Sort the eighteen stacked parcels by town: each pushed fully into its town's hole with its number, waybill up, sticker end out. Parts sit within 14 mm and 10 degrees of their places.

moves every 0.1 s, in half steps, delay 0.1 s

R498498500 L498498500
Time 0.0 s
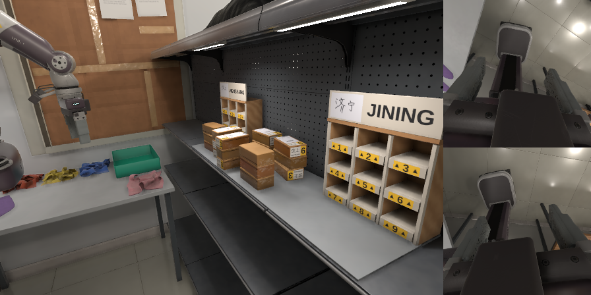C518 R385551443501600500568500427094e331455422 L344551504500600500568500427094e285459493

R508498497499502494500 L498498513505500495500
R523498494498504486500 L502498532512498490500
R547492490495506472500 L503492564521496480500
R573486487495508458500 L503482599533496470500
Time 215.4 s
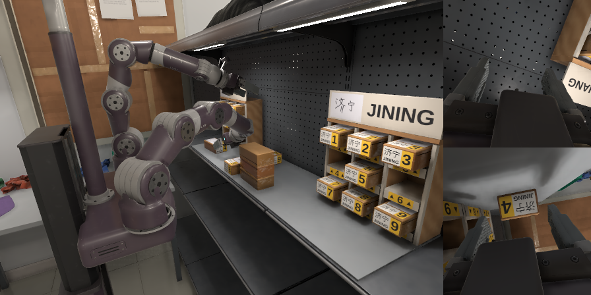C518 R497595548459553574413501451091e486539451 L529531515581544538450518585084e417487478

hold
R493504507500498500500
R486512515500498502500
R482520523
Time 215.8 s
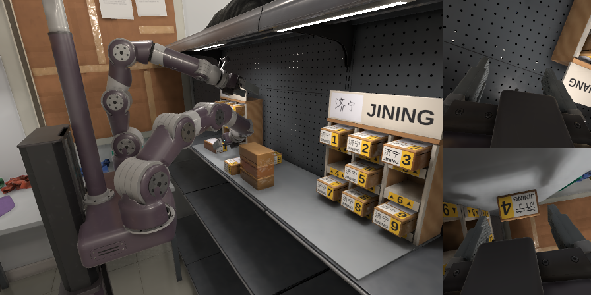C518 R496596550458553573413500450091e486541452 L529531515581544538450518585084e417487478

R479522530
R479522530
R482520527
R485516521
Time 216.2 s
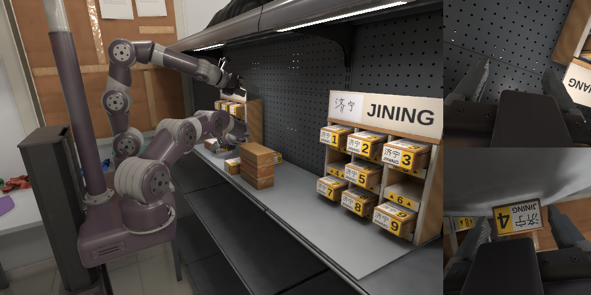C518 R491602557457553573413500450091e485549457 L529531515581544538450518585084e417487478

R490508514
R495502505
hold
hold
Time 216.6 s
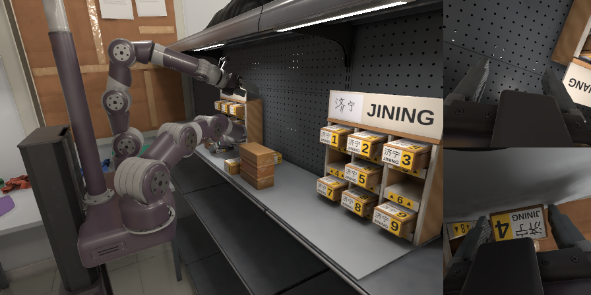C518 R490603559458553574413500450091e484552458 L529531515581544538450518585084e417487478

hold
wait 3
R497498494
hold
hold
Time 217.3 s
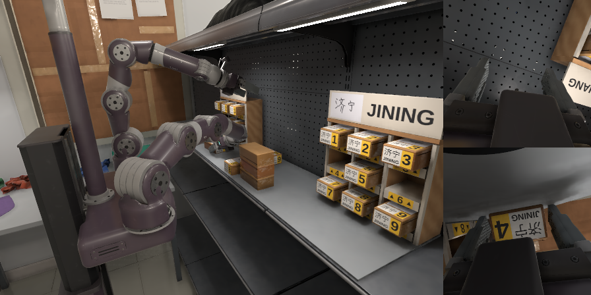C518 R490603559458553574413500450091e484552458 L529531515581544538450518585084e417487478

hold
R499498496500500500479
hold
hold
hold
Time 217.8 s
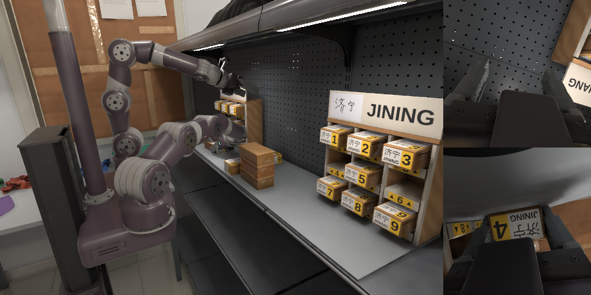C518 R490603559458553574413500450073e484552458 L529531515581544538450518585084e417487478

hold
R497498496500500500496
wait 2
R500498498 L487500504514502508507
L472504513529502517500
R500500498 L451508521550506530500
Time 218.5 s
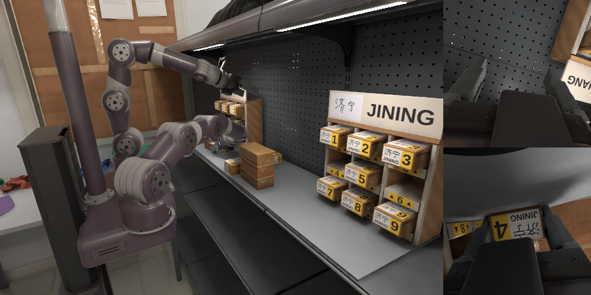C518 R490603559458553574413500450073e484552458 L527531517579545542450506586091e416486477

R498496498 L435510525566510541500
R486482492 L424514531572512550500
R473462482 L417520537573510556500
R465446463496502503500 L404530543567506561500
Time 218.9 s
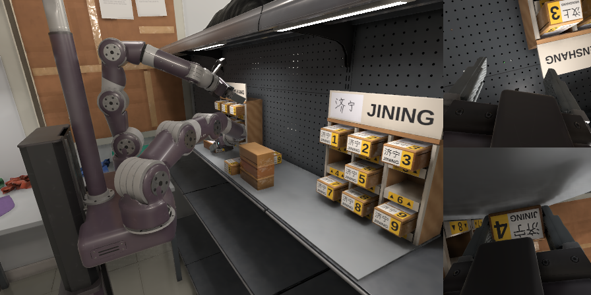C518 R488600558458553574413500451073e482546456 L511535524567545559466447578091e408486476

R463440441493504505500e487450484 L394540547560502565500e479492496
R483438416493512507500e477400437 L389550548553496570500e485494496
R510440395495522509500e489426459 L386558546547494571500e498498498
R529444387498526511500 L385566540539492574500
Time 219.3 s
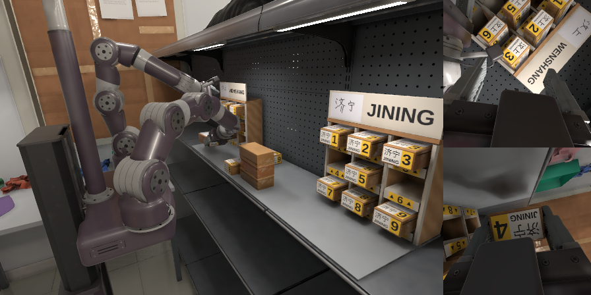C518 R485587542462553576409493459073e477527443 L488545534545545577503413549091e404485475

R542446389501530508500e490392420 L390572531534494577500e511502502
R550450392503532504500 L410578509530506580500
R560448392504536501500 L434586491529522584500
R565448393506538499500 L477584459526542581500
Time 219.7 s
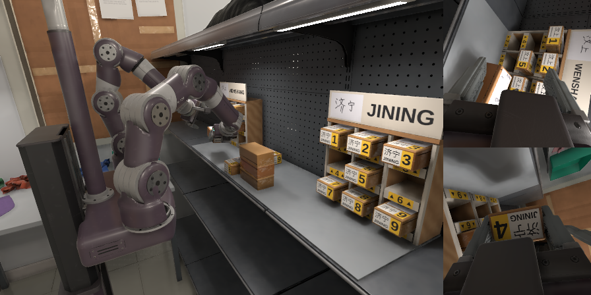C518 R496576519480550584402491482073e474508424 L469562538523544587556421525091e409486476

R568446389508540499500 L517580432523556571500e553516503
R570448386510540496500e461460413 L540574416519566562500e550522495
R570450386510542496500e463458425 L551568410517570552500
R569460384505544495500e465452439 L554562403516574546500e542520487
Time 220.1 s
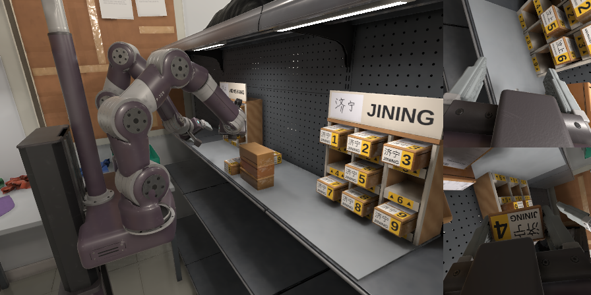C518 R511566495507544590401493511073e466499406 L476578522541545579587456479091e422490476

R571474382502546498500e471458450 L554558399517576542500e528524483
R569486381500546498500e475464460 L551550396518576535500e507514491
R568494377498546498500 L548542392517574529500
R567500373498546500500 L544536393516570522500
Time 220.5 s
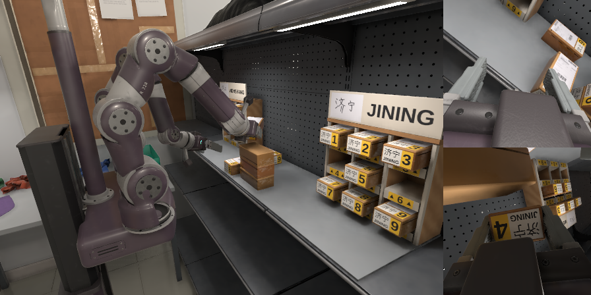C518 R526562469537543582410494543073e459491396 L487589500566550556570486430091e427495471

R567504371500546500500 L544530401515562516500
R563510369498546498500 L537524431510544512500
R559516370494546499500 L528520465505526507500
R552530369490546504500e493504493 L516512487503512504500e528504495
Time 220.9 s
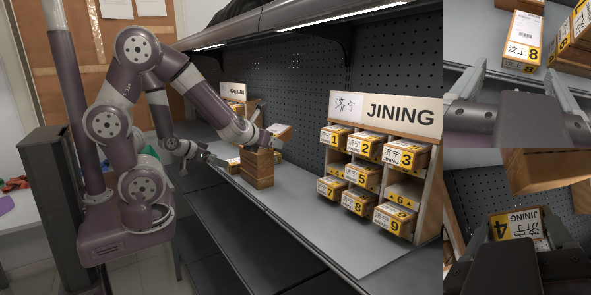C518 R539565441561544566429495570073e455491392 L495595485577552537543500410091e433498468

R546540370487544506500 Le518498497
R545544374487542508500
R545538387489538508500
R547520423492526503500 L498500500
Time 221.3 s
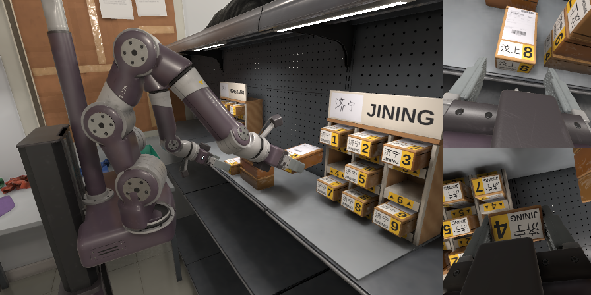C518 R549574415574553542452498588073e459493390 L496595484577553536542500409091e435498468

R544502462496516499500
R528494487497508496500
hold
hold
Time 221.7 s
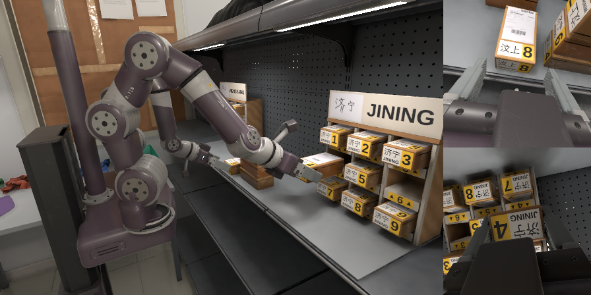C518 R556575410577553535459500591073e462494390 L496596484577553536542500409091e435498468

hold
R498498500
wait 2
L498498502
hold
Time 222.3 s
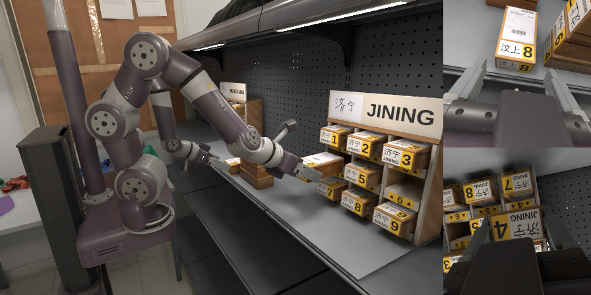C518 R556574410577553535459500591073e462494390 L496595484577553536542500409091e435498468

hold
hold
R507498505
R516498509
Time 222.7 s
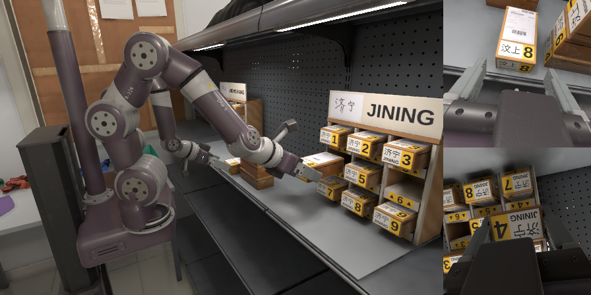C518 R556574410577553535459500591073e463495390 L496595484577553536542500409091e435498468

R524498512e527500503
R533498515e535500504 Le506498499
R542498519
R547500522
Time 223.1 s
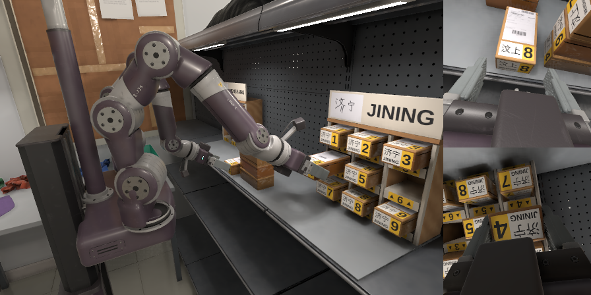C518 R564575413577553535459500591073e470495391 L496595484577553536542500409091e436498468

R549498524
R551496526
R545498523
R538502518
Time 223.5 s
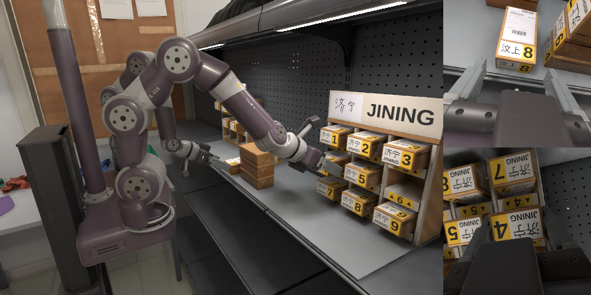C518 R575575419577553535459500591073e479498393 L496595484577553536542500409091e436498468

R526500512
R516498507
hold
R498496502
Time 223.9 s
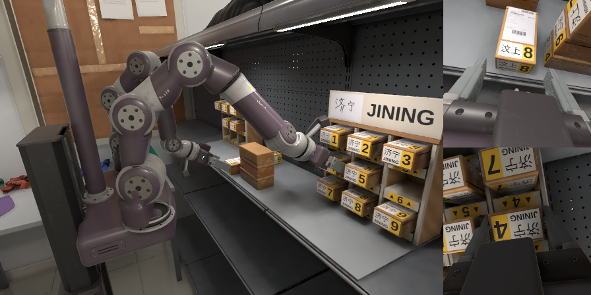C518 R579576420577553535459500591073e482500394 L496595484577553536542500409091e436498468

hold
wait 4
R496496503
hold
hold
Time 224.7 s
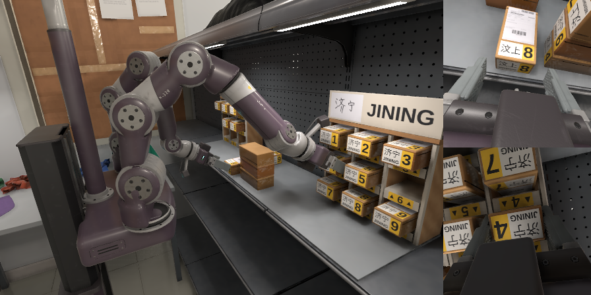C518 R579575421577553535459500591073e482500394 L496595484577553536542500409091e436498468

hold
R498498500500500500510
R498498500500500500505
hold
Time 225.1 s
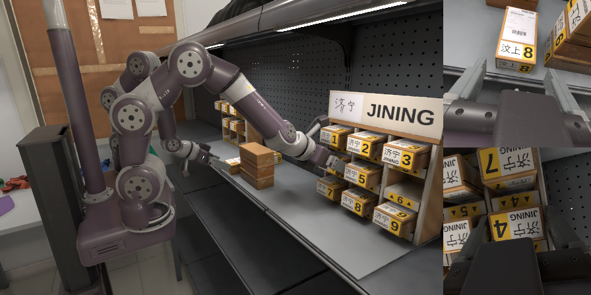C518 R579575421577553535459500591081e482500394 L496595484577553536542500409091e436498468

hold
hold
hold
Re492508499 L505504507e493508509
L517512513
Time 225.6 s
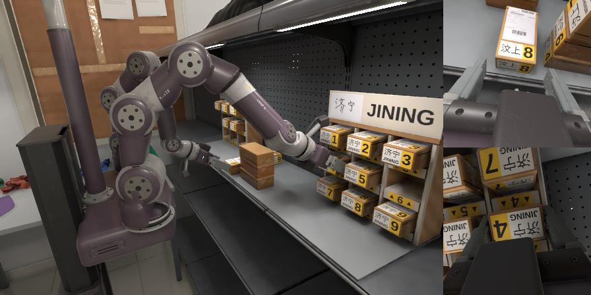C518 R579575421577553535459500591078e482500394 L497596485577553536542500409091e436498468

L525516518
L530520519
L531522517
L531520513
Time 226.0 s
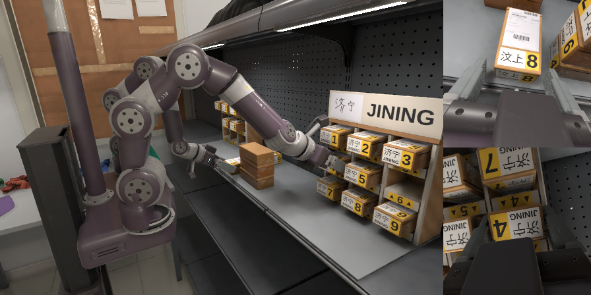C518 R579575421577553535459500591078e481501394 L504600489577553536542500409091e442503470

L522514510
L512508508
L503504504
hold
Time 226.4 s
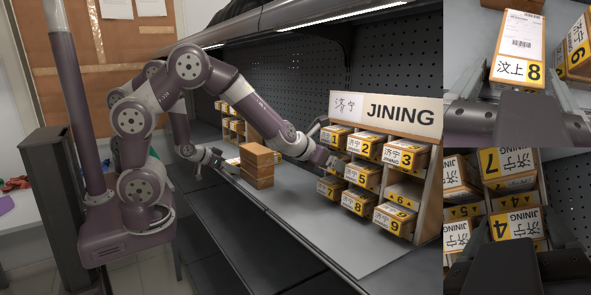C518 R579575421577553535459500591078e481501394 L507603490577553536542500409091e446505471

L498498500
hold
L498498500500500500479
hold
hold
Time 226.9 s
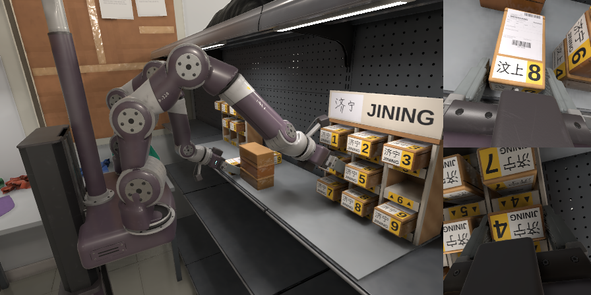C518 R579575421577553535459500591078e481501394 L507603490577553536542500409074e446505471

hold
hold
L498498500500500500496
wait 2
R476498492 L498476500
R456498481 L497454505500498498500
R441492474 L485440531499492494500
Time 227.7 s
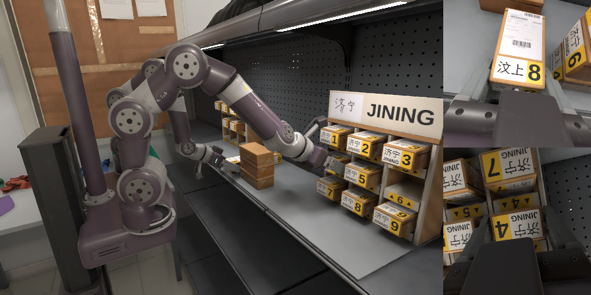C518 R575576419577553535459500591078e478500393 L508599491577553536542500409073e442502472

R436482471502502498500 L474440561496488490500
R458438479504500489500 L461458592497488492500
R486392490506496477500 L448480612497490496500
R504366501506492466500 L444496621498494500500
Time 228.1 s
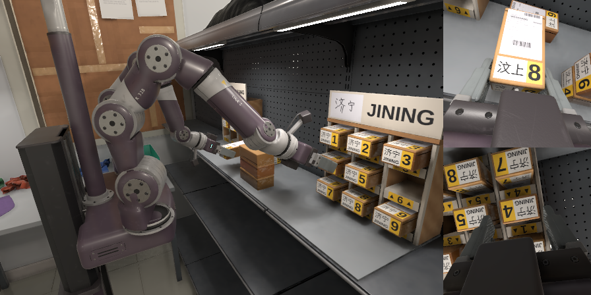C518 R566563414582544537458501591078e465495390 L500590508577551540548495413073e430496480

R512358508504490463500 L442506624500496502500
R511358516501486461500 L442510622499496504500
R511358527501478459500 L442512620
R504370544496466456500 L443516617498496502500
